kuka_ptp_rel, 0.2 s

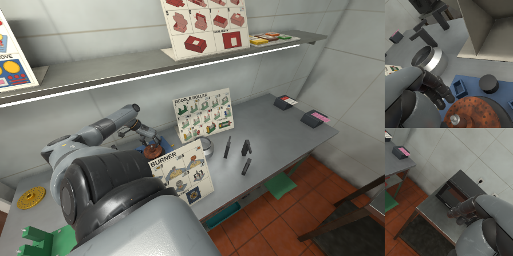R joints 45 99 -13 100 -85 83 -159, 510 -330 586, 0 0 -100, 100 0 0, 96, tips 17 -13 122, 29 106 123, 6 107 125, -18 107 121. L joints -34 59 28 72 108 -71 -88, 230 665 112, -1 1 -100, -81 58 1, 45, tips 17 -16 124, 26 -77 125, 6 -78 124, -13 -40 66. Torso joints 858. Base. Head 54 43. Camera 98 67 768, 43 60 -68, 81 -58 0

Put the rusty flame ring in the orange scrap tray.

R: PTP_REL {A1 -0.25, A2 0.18, A3 0.12, A4 -0.01, A5 0.17, A6 -0.16, A7 -0.08}
L: PTP_REL {A1 3.07, A2 -1.09, A3 -2.14, A4 -3.57, A5 -1.09, A6 0.02, A7 -2.11}
L: GRIP(37.2)
L: SET_thumb({thumb_x 0.1, thumb_y -2.9, thumb_z 0.0})
L: SET_index({index_x -0.8, index_y 3.3, index_z 0.0})
L: SET_middle({middle_x 0.0, middle_y 4.3, middle_z 0.0})
